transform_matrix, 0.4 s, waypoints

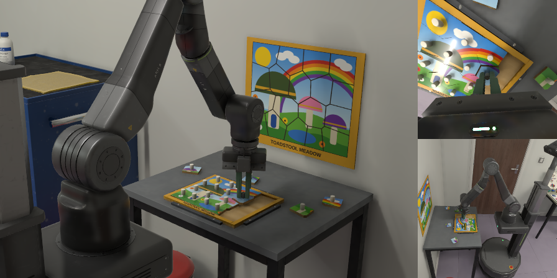R 503 -45 831, 0 0 -100, 59 -81 0, 10. Base. Camera -597 -908 1454, 70 63 -32, 67 -74 1
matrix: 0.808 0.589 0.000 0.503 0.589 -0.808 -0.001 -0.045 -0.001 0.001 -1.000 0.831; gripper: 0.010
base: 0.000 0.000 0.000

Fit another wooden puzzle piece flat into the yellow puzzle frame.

matrix: 0.813 0.583 -0.001 0.501 0.583 -0.813 -0.001 -0.043 -0.001 0.001 -1.000 0.827; gripper: 0.027
